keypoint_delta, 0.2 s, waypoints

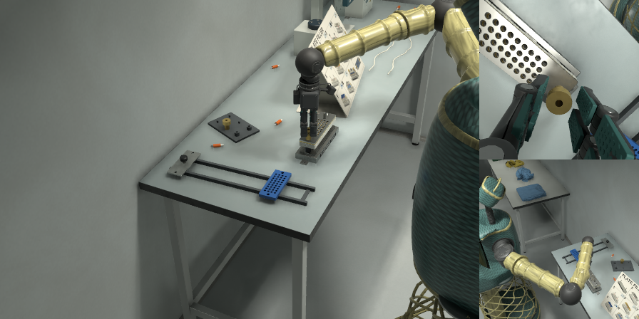R 167 1018 1580, 0 100 0, -7 0 -100, 37. Base. Camera 1140, -3 58 81, 100 5 0

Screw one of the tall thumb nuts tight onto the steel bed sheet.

R501501499475499499523499506 B500500500
